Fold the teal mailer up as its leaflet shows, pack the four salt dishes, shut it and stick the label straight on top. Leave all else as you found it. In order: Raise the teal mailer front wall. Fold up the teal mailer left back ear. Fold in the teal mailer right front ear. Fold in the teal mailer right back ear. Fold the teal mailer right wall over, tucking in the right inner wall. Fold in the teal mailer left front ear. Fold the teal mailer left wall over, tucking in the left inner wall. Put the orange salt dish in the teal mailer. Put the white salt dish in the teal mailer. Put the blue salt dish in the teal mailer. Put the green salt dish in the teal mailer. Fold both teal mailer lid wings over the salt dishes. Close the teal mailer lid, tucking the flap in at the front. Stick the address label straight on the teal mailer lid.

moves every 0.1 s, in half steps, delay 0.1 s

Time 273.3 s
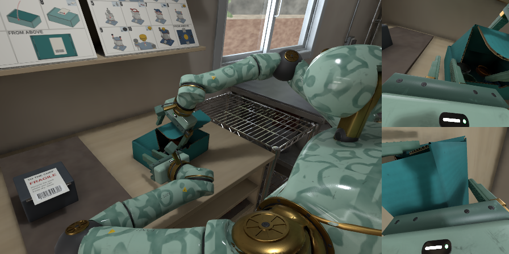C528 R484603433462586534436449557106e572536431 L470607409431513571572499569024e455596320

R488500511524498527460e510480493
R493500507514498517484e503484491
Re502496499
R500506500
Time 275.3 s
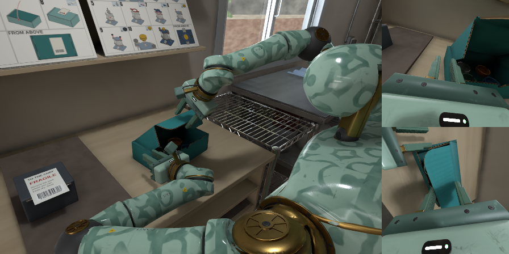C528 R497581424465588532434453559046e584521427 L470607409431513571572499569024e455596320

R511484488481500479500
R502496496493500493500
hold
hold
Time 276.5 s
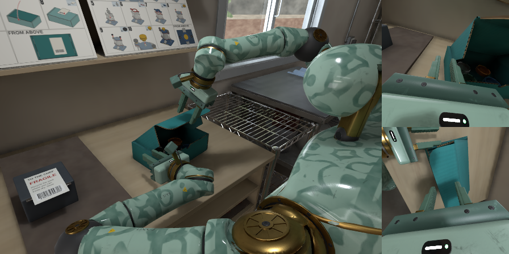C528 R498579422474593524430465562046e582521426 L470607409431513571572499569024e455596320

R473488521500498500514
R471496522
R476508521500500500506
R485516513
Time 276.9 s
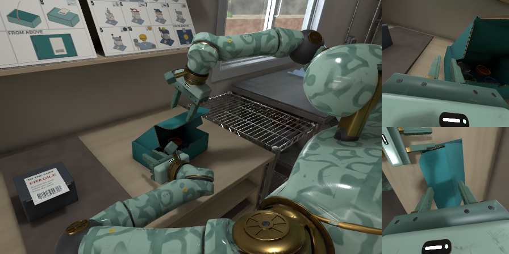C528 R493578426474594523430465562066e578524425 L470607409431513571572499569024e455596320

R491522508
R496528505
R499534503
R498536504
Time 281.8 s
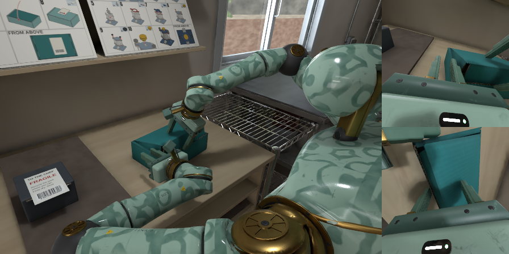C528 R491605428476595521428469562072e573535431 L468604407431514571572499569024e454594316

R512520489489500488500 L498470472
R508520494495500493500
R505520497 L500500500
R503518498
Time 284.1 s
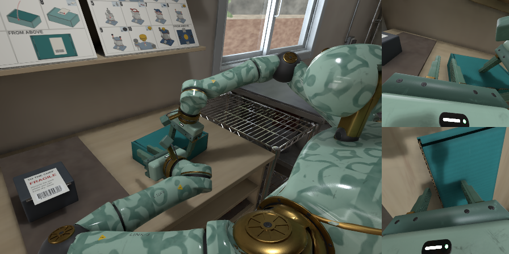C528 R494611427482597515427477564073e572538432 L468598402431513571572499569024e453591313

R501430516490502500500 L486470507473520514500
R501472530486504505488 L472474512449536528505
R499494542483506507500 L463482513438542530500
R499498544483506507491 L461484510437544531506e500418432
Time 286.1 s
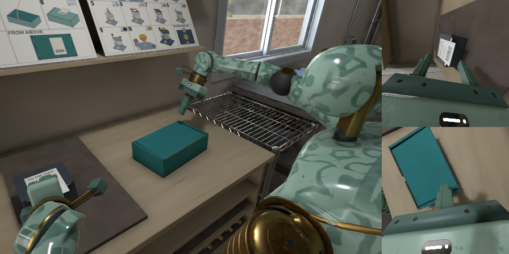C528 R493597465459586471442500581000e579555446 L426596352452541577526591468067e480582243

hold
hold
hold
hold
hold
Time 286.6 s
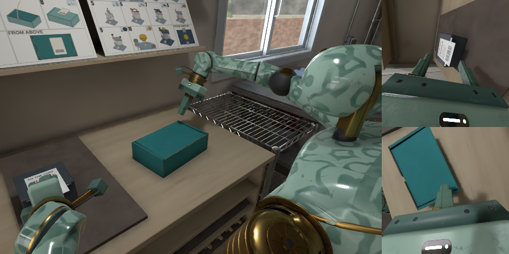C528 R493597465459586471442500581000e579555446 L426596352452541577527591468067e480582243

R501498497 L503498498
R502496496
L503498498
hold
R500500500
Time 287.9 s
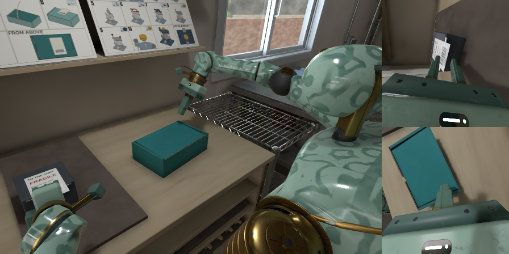C528 R493597464459586471442500581000e579554446 L421605359451541577527591468026e472579249

L493500507
L497498502
hold
hold
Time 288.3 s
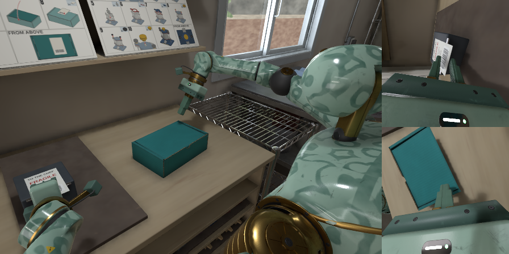C528 R493596464459586471442500581000e579554446 L419605361451541577527591468022e471579250

L502500499500500500494
hold
hold
L500498500500500500484
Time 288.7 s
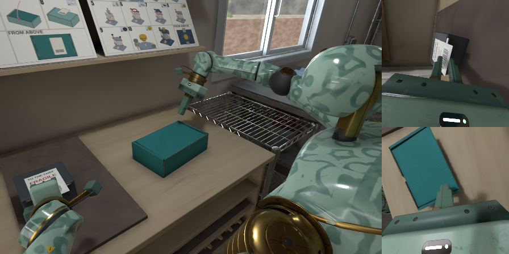C528 R493596464459586471442500581000e579554446 L419605361451541577527591468016e471579250

hold
hold
hold
hold
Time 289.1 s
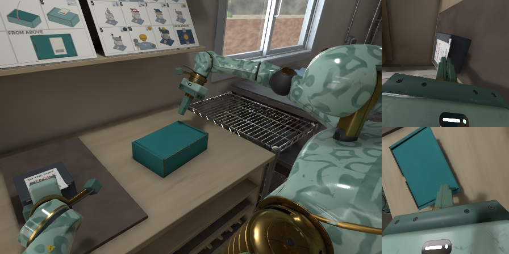C528 R493596464459586471442500581000e579554446 L419604361451539578526592470001e471579250

hold
L513502487
L524492474
L535472462
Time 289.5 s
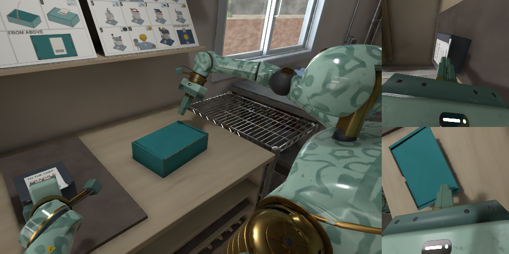C528 R493597465459586471442500581000e579555446 L420603359451540577526591469000e474580248

L538450457e541520467
L536432461
L537418470
L543436500
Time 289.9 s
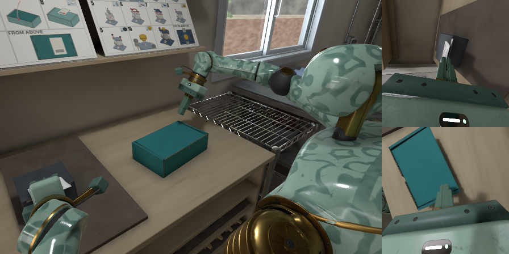C528 R493596464459586471442500581000e579554446 L428591351451541577527591469000e481582242

L551462533499498498500
L552484566
L550494587499498498500
L547498594498498497500
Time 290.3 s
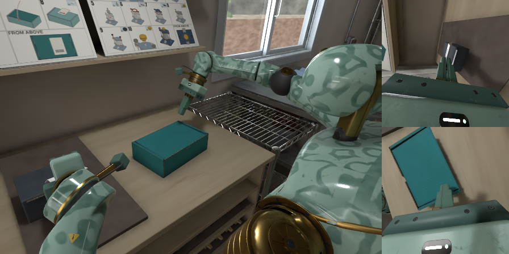C528 R493596464459586471442500581000e579554446 L439584360451542576528590468000e471576250

R503498501 L545500595496498498500
Re501500502 L548500595497496499500e432448609
L548500595499496498500e443446619
L547498594
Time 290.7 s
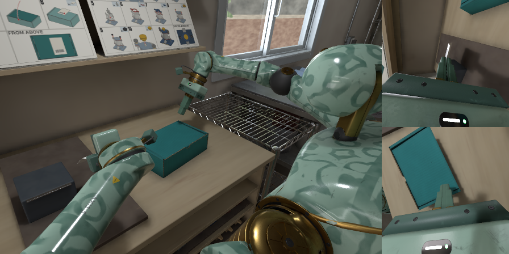C528 R493596464459586471442500581000e579554446 L449584381449545574530589467000e456565274

L547500594498498497500
R502498499500498500500 L547500594498498497500
L550500592499498498500
L558502589498496497500e508460625
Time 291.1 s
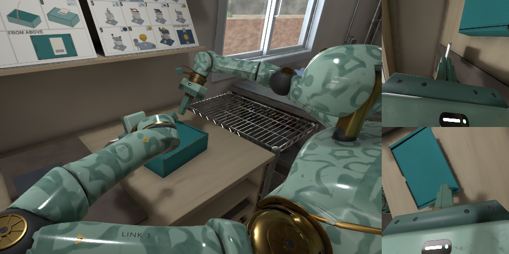C528 R493596464459586470441500581000e579554446 L459585402449547572532588466000e452557303

L564504583498494497500
L571504575498494497500
R502502499 L575508570497494495500
L576508572497494495500
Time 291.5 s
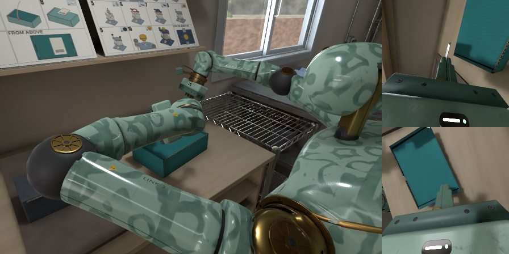C528 R493596464459586470441500581000e579554446 L474586420447550569536587465000e459550330

L578506572495494496500
L577504571495494496500e565480596
R503498501 L571504565497496495500
L543504538
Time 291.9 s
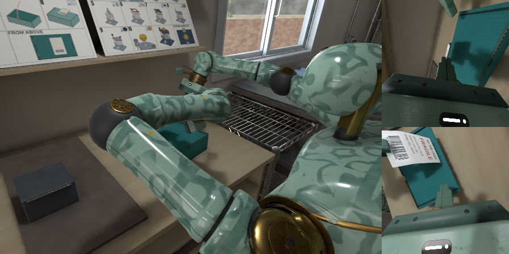C528 R494597464459586470441500581000e579555446 L491588436445554564541584464000e473546352

L515498511500500500500
hold
hold
hold
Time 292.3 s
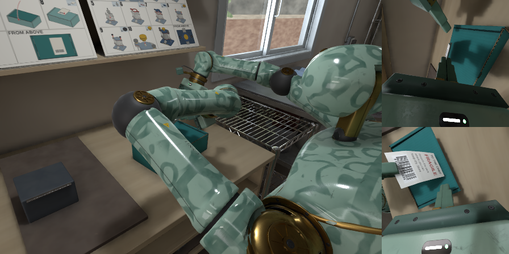C528 R494596464459586470441500581000e579555446 L495588440445555563542584464000e475546353

hold
L501506497
R498498497 L501514497
R492500491 L502522499
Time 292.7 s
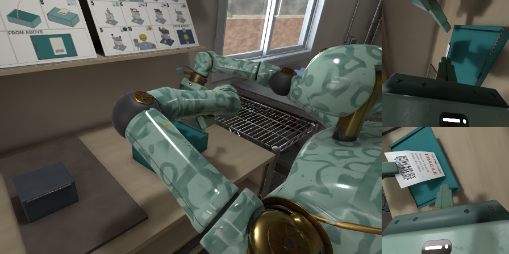C528 R494596465459586470441500581000e579555446 L495589440445554563541584464000e475547354

R485504481 L503526498
R474510469 L507534493
R467514459 L514540488
R463522453 L517542486
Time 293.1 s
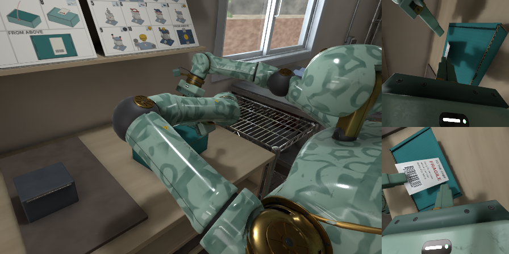C528 R489598460460587470441500581000e576556444 L496596439445555563541584464000e475551355

R462528448 L515538487
R469528458 L510534490
R478524471 L507528493
R490518485 L505516497
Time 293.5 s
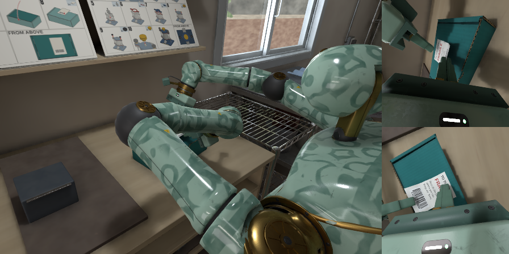C528 R481604450460587470441500581000e571559442 L498605437445554564541584464000e475554357

R498514494 L503504498
R500510500 L502498499
R501510502 L502496499
R502510499
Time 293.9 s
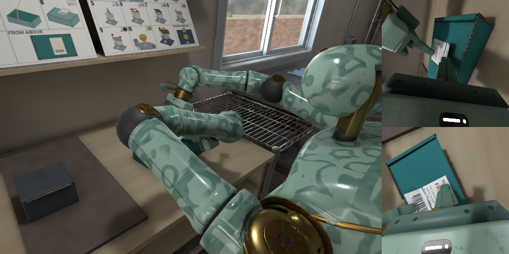C528 R480607449459586470441500581000e571560442 L499606436445554564541584464000e475554357

R502514499 L502498499500500500514
hold
hold
hold
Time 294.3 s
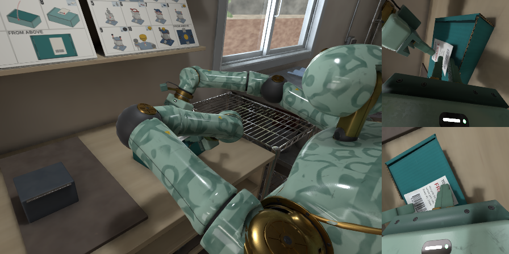C528 R480607449459586470441499581000e571560442 L499606436445554564541584464014e475554357

hold
hold
hold
hold
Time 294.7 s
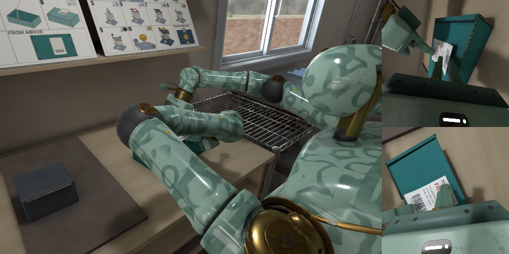C528 R480607449458586470441499581000e571560442 L499605436445554564541584464014e475554357

hold
L498500501
hold
L498500501
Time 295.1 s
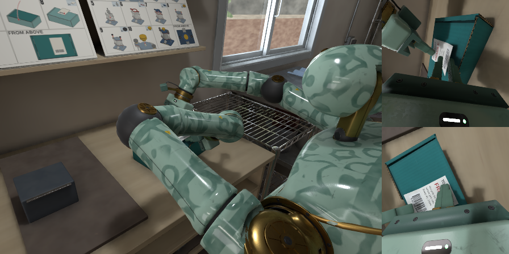C528 R480607449458586470441499581000e571560442 L499605436445554564541584464014e475554357

hold
hold
R502512499 L529488475497500495500
L555484450493500490494
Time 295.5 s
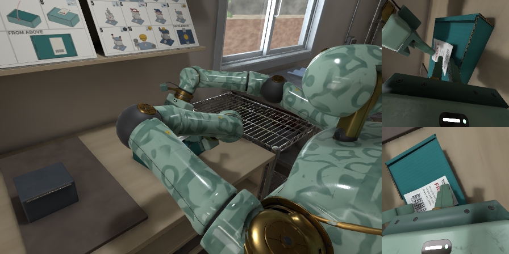C528 R480607449459586470441500581000e571560442 L501605434446556563543583463014e476553357

R502510499 L537512441
L503548444497498499493
L484562472
R503510498 L481554501
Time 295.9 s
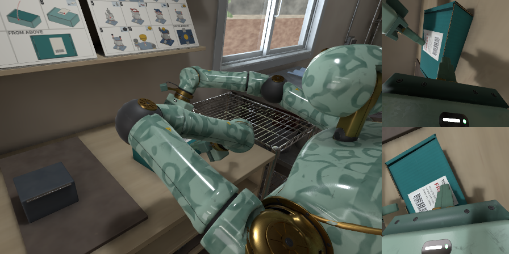C528 R480607449459586471441499581000e571560442 L504612424447558562545581462000e475553356

R518512488 L487532509499500498500
R537512472
R546512461
R545512460 L495500503
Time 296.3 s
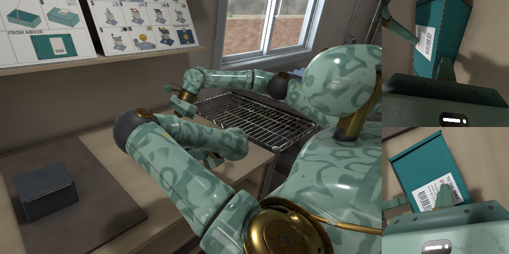C528 R486607445458586472442498581000e580557448 L503616424447559561545580461000e474557357

R547512458e543486521
R546512461e541486518
R548512460e540488516 L496500505
R545512462e536490514
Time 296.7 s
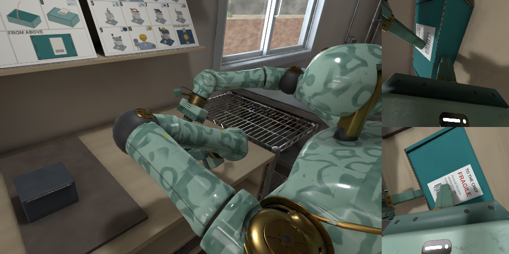C528 R495608438458586472441498581000e590554452 L503616425447559561545580461000e474557356

R530512472
R514510485
L495500503
R505510494498498497500
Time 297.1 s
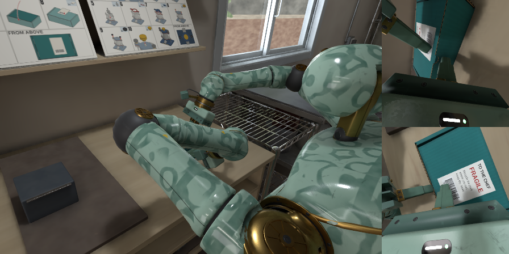C528 R498608434458586472441498581000e593553453 L503616425447559561545580461000e474557356

hold
hold
R502478503 L504484492488500486500
R503448512498500497516 L510466479475500471521
R521440531 L497444461471500464500
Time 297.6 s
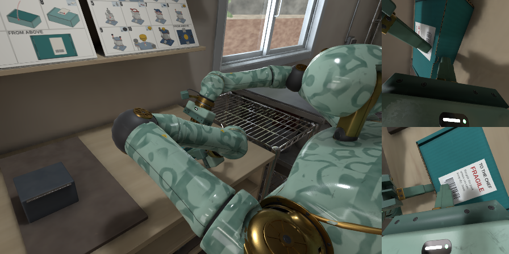C528 R499605435459586470441500581000e593550452 L503614424452567557551574456000e471554353

R545452552502500499523 L480430446470500463538
R553460563 L465430439471502469500
R554462565501502497516 L455434434475504478514
R554462562502502496500 L445442431478504489500
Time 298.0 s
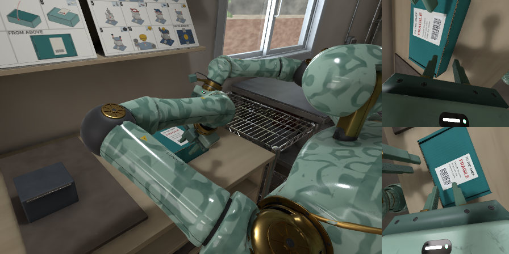C528 R508594447459587471441499581046e603547454 L497600412471587540565549442051e462546335

R557462563502500496516 L442446429478506496514
R557462563 L440448430480508499500
R556462564501500497516e532484497 L439448428481508501514
R554462562e525480495 L438448426478506500500
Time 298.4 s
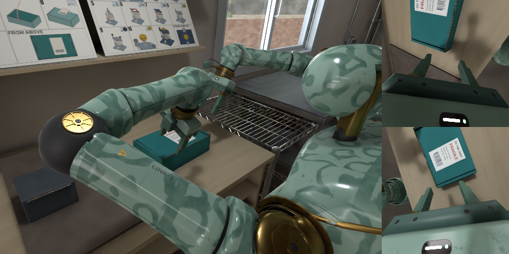C528 R521586461461587472442500581078e611544454 L484588397476593528564537433079e458542318

R551464557503502498500 L441452431481506501500
R532478536 L465470459488504501500
hold
L499498498
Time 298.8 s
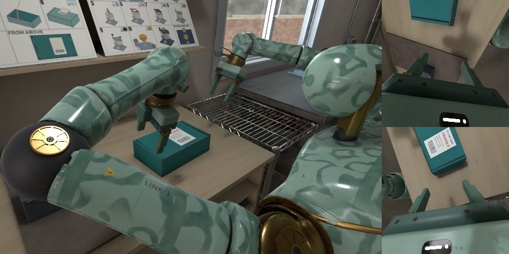C528 R529579470461588473442499582080e615542454 L474580386477595519561530427080e458541310

hold
hold
hold
L501500497
hold
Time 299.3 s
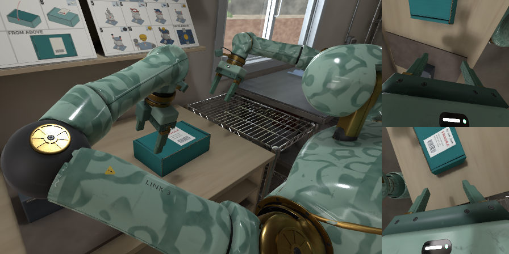C528 R529580470461588473442500582080e614542454 L474580386476595519561530427080e458540310

L502498496
hold
hold
hold
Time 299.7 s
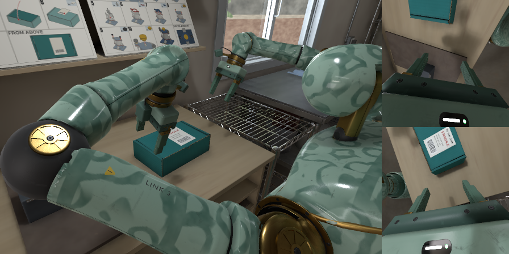C528 R529580470461588473442499582080e614542454 L474580385476595519561530427080e458540310

hold
hold
hold
hold
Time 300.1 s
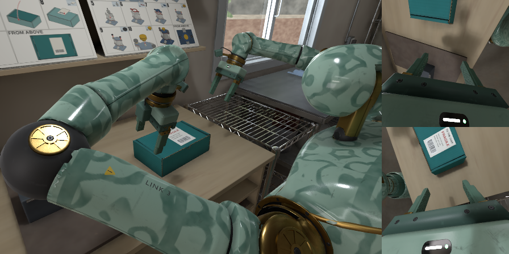C528 R529580470461588473442500582080e614542454 L474580385476595519561530427080e458540310

hold
hold
hold
hold
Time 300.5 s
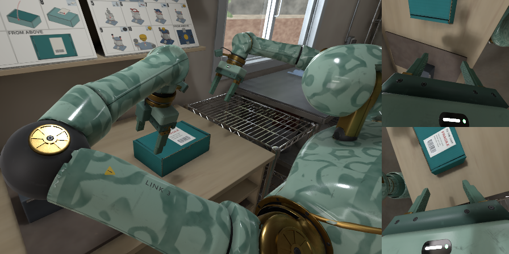C528 R529580470461588473442500582080e614542454 L474580385476595519561530427080e458540310

done
